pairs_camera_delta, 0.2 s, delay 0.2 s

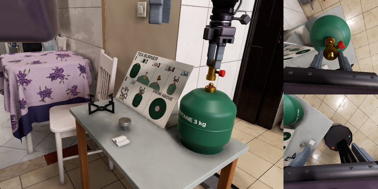R 36 -147 376, -4 93 36, -24 34 -91, 110. L 242 -105 672, -5 93 36, 14 37 -92, 39. Camera 450, 4 -93 -36

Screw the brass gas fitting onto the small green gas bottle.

R: position x=-1 y=+0 z=+0 rotation rx=+0.0 ry=+0.0 rz=+0.0 | L: position x=+8 y=+2 z=+6 rotation rx=+0.2 ry=-0.1 rz=-0.3 grip=-8
